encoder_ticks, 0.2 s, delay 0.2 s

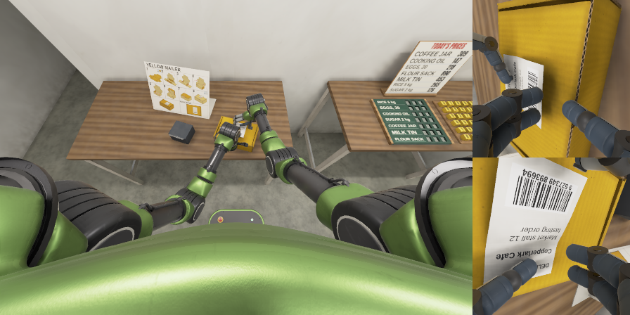R joints -13 33 55 -6 -80 -76, 674 -14 108, 13 59 -80, -11 81 58, 28, tips 0 -22 144, 12 23 146, -12 23 146. L joints -26 9 90 0 -97 9, 566 1 111, 64 -19 -74, -71 21 -67, 19, tips 0 19 146, 12 -16 146, -12 -17 147. Torso joints 708. Base. Head 0 66. Camera 86 1 911, 41 0 -91, 0 -100 0
1898,2419,2679,1980,1142,1178,28,0,-22,144,12,23,146,-12,23,146,1751,2148,3077,2043,943,2153,19,0,19,146,12,-16,146,-12,-17,147,708,0,0,2048,2049,2799

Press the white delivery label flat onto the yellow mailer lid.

1899,2422,2651,1982,1162,1179,61,0,-55,147,12,23,146,-12,23,146,1752,2149,3077,2044,941,2153,18,0,19,146,12,-16,146,-12,-16,146,707,0,0,2048,2048,2799
